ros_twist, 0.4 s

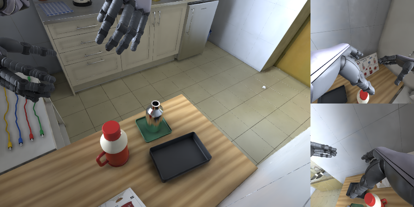R 682 82 541, -13 87 -47, 99 14 0, 96, tips 15 -12 123, 26 105 124, 5 106 125, -16 106 122, -40 102 103. L 664 212 617, 6 -61 -79, -100 -9 0, 96, tips 15 12 123, 26 -105 124, 5 -106 125, -16 -106 122, -40 -102 103. Base. Camera 1031 241 776, -65 18 -74, 19 98 7

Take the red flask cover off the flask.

right_twist: {linear: {x: -0.001, y: 0.000, z: -0.100}, angular: {x: 0.00, y: 0.00, z: 0.00}}
right_gripper: {position: 0.096}
right_thumb: {thumb_x: 0.000, thumb_y: 0.000, thumb_z: 0.000}
right_index: {index_x: 0.000, index_y: 0.000, index_z: 0.000}
right_middle: {middle_x: 0.000, middle_y: 0.000, middle_z: 0.000}
right_ring: {ring_x: 0.000, ring_y: 0.000, ring_z: 0.000}
right_little: {little_x: 0.000, little_y: 0.000, little_z: 0.000}
left_twist: {linear: {x: -0.001, y: 0.000, z: -0.101}, angular: {x: 0.00, y: 0.00, z: 0.00}}
left_gripper: {position: 0.096}
left_thumb: {thumb_x: 0.000, thumb_y: 0.000, thumb_z: 0.000}
left_index: {index_x: 0.000, index_y: 0.000, index_z: 0.000}
left_middle: {middle_x: 0.000, middle_y: 0.000, middle_z: 0.000}
left_ring: {ring_x: 0.000, ring_y: 0.000, ring_z: 0.000}
left_little: {little_x: 0.000, little_y: 0.000, little_z: 0.000}
cmd_vel: {linear: {x: 0.000, y: 0.000}, angular: {z: 0.000}}
